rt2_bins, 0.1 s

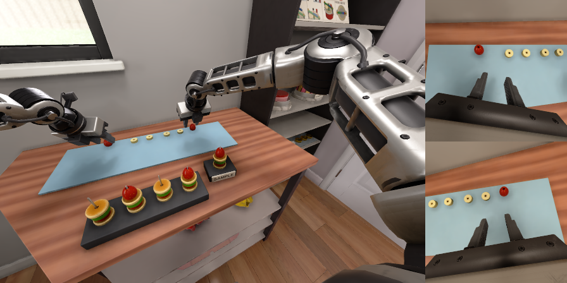R 634 -130 105, 54 5 -84, 11 -99 1, 38. L 630 181 100, 55 -15 -82, -26 -97 1, 38. Base. Camera 121 -31 388, 75 -28 -59, -35 -94 0

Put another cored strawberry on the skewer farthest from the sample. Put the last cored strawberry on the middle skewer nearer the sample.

0 143 124 123 128 126 124 167 144 134 124 127 127 135 168 128 128 128
